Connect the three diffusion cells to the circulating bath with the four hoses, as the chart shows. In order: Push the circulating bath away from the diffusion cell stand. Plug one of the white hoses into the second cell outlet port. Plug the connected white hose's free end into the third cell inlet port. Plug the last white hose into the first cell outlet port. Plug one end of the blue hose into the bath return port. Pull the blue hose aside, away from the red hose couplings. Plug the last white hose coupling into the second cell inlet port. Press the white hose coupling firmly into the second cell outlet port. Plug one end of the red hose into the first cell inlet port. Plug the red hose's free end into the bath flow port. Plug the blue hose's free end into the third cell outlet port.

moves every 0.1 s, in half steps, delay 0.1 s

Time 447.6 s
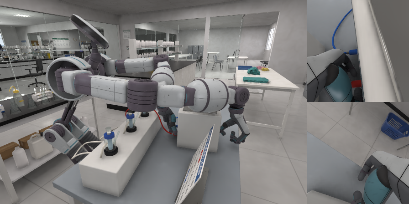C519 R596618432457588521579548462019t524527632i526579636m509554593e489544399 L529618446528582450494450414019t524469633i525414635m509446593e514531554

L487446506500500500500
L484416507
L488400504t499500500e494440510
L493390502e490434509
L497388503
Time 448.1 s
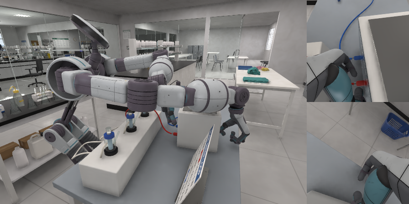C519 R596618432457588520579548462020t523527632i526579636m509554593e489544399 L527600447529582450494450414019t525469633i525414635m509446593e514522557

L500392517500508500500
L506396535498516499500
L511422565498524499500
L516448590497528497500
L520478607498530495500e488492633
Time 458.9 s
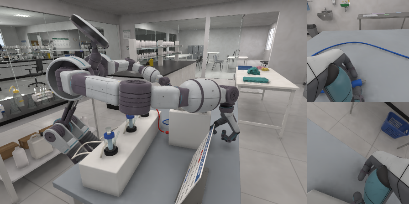C519 R586618435457588520579547462021t523525633i526579636m509554593e483543390 L549627591494588453401500513014t524466633i525417636m508446593e436545681

L500512500
L500500500
Rt500500499
Rt500500499
Rt501500500
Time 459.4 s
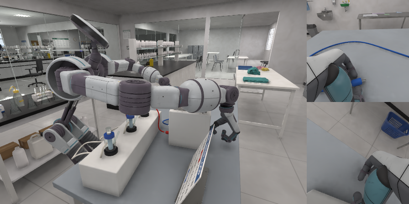C519 R586618435457588520579547462021t523525632i526579636m509554593e483543390 L549627591494588453401500513014t524466633i526417636m508446593e436545681

Rt501505501
Rt501508501
Rt500509500 Li500500499
Rt500507499
Rt500504500 Lt500498500i500503500
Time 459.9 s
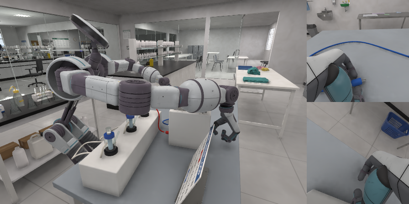C519 R586618435457588520580547462012t524535633i526579636m509554593e483543390 L549627591494588453401500513014t524466633i526417635m508446593e436545681

Lt500495500i501504500
Li501504500
Li501505500
Li500505500
Lt500499500i500504500
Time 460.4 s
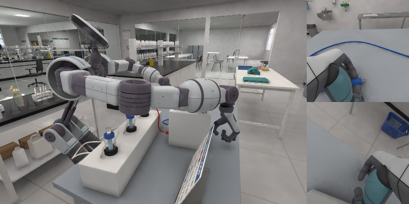C519 R586618435457588520580547462010t524537633i526579636m509554593e483543390 L549627591494588453401500513007t524461633i527423635m508446593e436545681

Lt500499500i500505500
Lt500501500i500500501
Lt500498499i500502499m500500499
L500502500t500494497i501506496m500500496
Lt501490496i502510495
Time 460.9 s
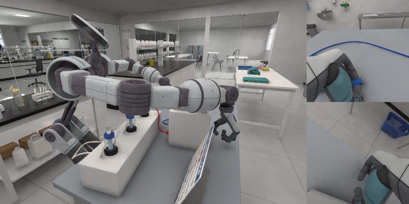C519 R586618435457588520580547462010t524537633i526579636m509554593e483543390 L549627591494588453401500513005t524461633i527426635m508446592e436545681

Lm500500496
Lt502489496i502509496m500500496
Lm500500496
Lm500500496
Li501509496m500500496
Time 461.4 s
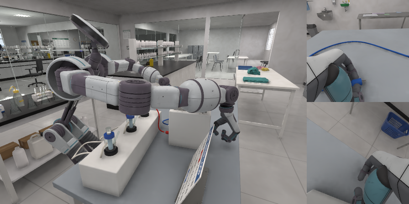C519 R586618435457588520580547462010t524537633i526579636m509554593e483543390 L549627591494588453401500513002t524459632i528428634m508446585e436545681

hold
Lm501500496
hold
hold
Lm500498498
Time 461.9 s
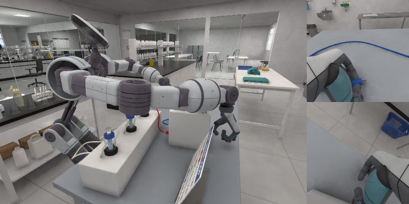C519 R586618435457588520580547462010t524537633i526579636m509554593e483543390 L549627591494588453401500513003t524459632i527428634m509445579e436545681

hold
L501502498
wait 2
R512478496 L500486500
R523454492 L500470500
R522422494 L502450501499496504500
R512404496 L501438498498494510500
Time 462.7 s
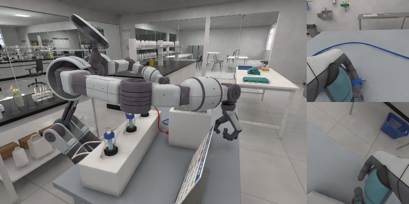C519 R588613434457588520580547462010t524537633i526579636m509554593e484541391 L549625591494588453401500513003t524459632i527428634m509444578e435545682

R507390498 L498428493500490517500
R504390500 L498428488498488521500
R504390500 L497428486498488521500
R504390500 L498428482500488522500
R501390503 L495430479500486522500e525476491
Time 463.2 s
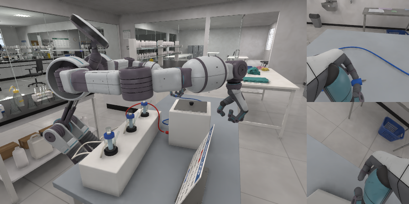C519 R590586434458588521580547462010t524537633i526579636m509554593e484530393 L548607589486586451401486504003t524459632i527428634m509444578e436542681

R494394510 L494430476500486522500
R476404529e495446507 L494432478500486522500
R458418546 L494436478501488520500
R450432551 L495446481502488518500e525476491
R456442547 L497452481501490513500
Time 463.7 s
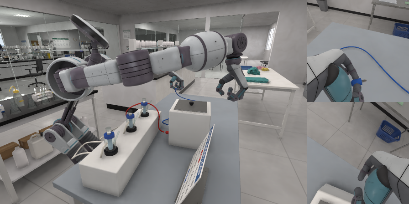C519 R585559441458588521580547462010t524537633i526579636m509554593e482515394 L546588583476582448406466490003t524459632i527428634m509444578e443536679

R466458538 L498464484503494510500
R476474527499500502500 L499478491502496507500
R489486513 L501488496500498504500
R496494505 L501496498
hold
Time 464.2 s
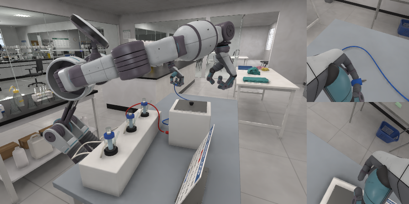C519 R578550448458588520580547462010t524537633i526579636m509554593e481512394 L545581580473581448410460485003t524459632i527428634m509444578e446533677

hold
hold
B497498500
B492494500
B487489500
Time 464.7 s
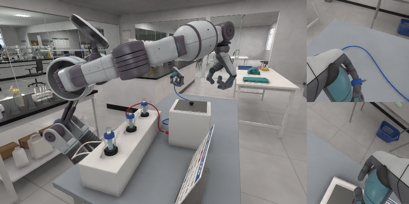C519 R578550448457588520579547462010t524537633i526579636m509554593e481512394 L545581580472581448410460485003t524459632i527428634m509444578e445533677

B481484499
B475480499
B470477499
B466473499
B463470499
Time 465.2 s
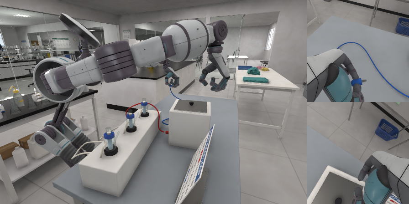C519 R563550437457588520579547461010t524537633i526579636m509554593e465512383 L530581569472581448410460486003t524459632i527428634m509444578e431533666

B459467499
B456465499
B453463499
B452462499
B451461499
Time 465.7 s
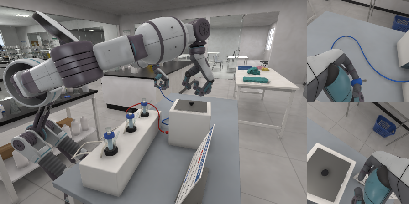C519 R537550420457588521579547461010t524537633i526579636m509554593e440512366 L506581552472581448410460486003t524459632i527428634m509444578e407533650

B451460499
B451461499
B452462499
B454463499
B456465499
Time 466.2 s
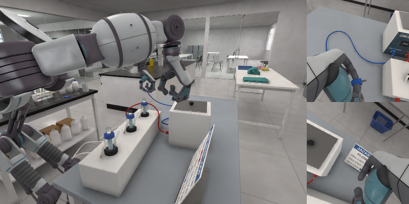C519 R510550401458588521579547461010t524537633i526579636m509554593e413512348 L479581533472581448409460486003t524459632i527428634m509444578e380533631

B459467499
B462470499
B466473499
B471477499
B476481499
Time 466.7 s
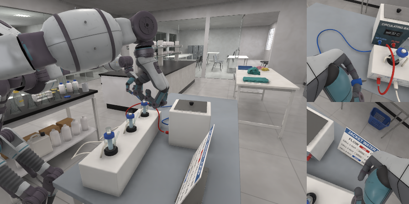C519 R491550388458588521579547461010t524537633i526579636m509554593e395512336 L460581520472581448409460487003t524459632i527428634m509444578e363533620

B481485499
Lt503489496 B487489500
B493494500
hold
hold
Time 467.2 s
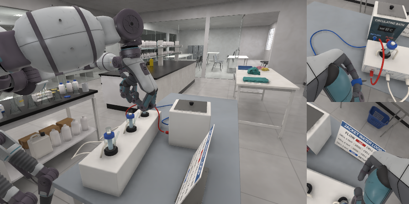C519 R482550382458588521579547461010t524537633i526579636m509554593e385512329 L452580514472581448409460487003t525459633i527427635m509444578e354533613

hold
hold
hold
hold
hold
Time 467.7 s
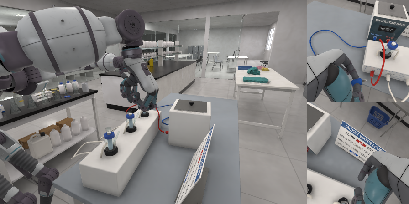C519 R483550382458588521579547461010t524537633i526579636m509554593e385512329 L452581515472581448409460487003t525459633i527427635m509444578e354533613

hold
R502506501503508503500 L491504475499494502500
R503510499505518504500 L478506446501488503500
R502514494508528507500 L467508420503482503500
R503516493509532510500 L462508405503478503500
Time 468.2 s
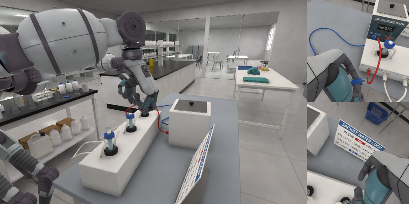C519 R483551383458587527574550455010t524537633i526579636m509554593e385512329 L450582508474581447411459482003t525459633i527427635m509444578e356533612

R505520493509536510500 L459510398500476504500e546484471
R503522497509536510500 L460512400500476504500e554480466
R503522497508536512500 L460512400500476504500e561480460
R503518497506536511500 L460514398501476503500
R501520496506536513500 L460516398501476503500
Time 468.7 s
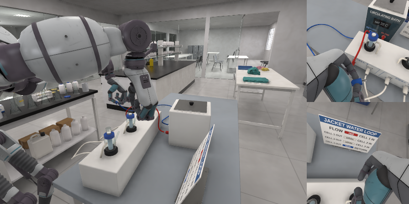C519 R484556382463579549549561438010t524537633i526579636m509554593e387516330 L439585479484581443419456461003t525459633i527427635m509444578e372528602

R501520496506536513500 L460516398501476503500e581484431
R501520496503536514500 L459516398501476503500e583484425
R501520496503536514500 L459516398501476503500e585484415
R501518498503536514500 L459518398499476502500e585488404
R501520498503536514500 L460518398500476500500e584486389
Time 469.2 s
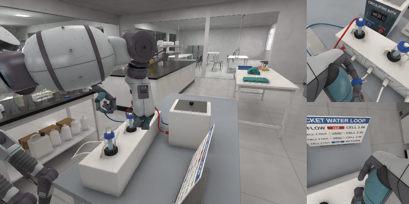C519 R485562382472573563518568429010t524537633i526579636m509554593e388519330 L429589452496581441431455444003t525459633i527427635m509444578e394525581

R499518497500536515500 L459516398500476500500e582492380
R499520497500536515500 L459516398500476500500e577492371
R498520499500534517500 L460520398500474500500e571496364
R500518500500534517500 L463520397500474500500e563498357
R500518500498534516500 L463524397500476500500
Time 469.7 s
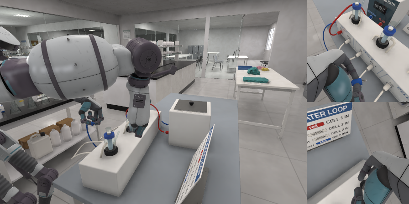C519 R485566382484569571485569429010t524537633i526579636m509554593e389522331 L419594426509581442445455429003t525459633i527427635m509444578e413523547

R500524500496534516500 L468526397500476500500
R500548500497524512500 L471532398499476497500
R502574501499514508500 L476538398499476497500e524524352
R503588499e503538497 L485548402499476497500
R503586499e501534496 L495552408499476497500
